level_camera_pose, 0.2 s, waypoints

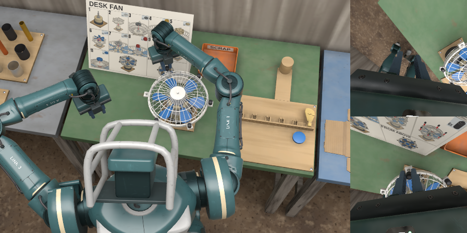R -84 1417 888, 1 100 0, 94 0 34, 14. L -314 1346 663, -1 100 1, 88 0 47, 29. Base. Camera 1574, -3 90 43, 100 4 0
R479854472501600500594500534014 L422837416499600501588500547029 B500500500

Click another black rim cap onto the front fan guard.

R479856472500600500594500534000
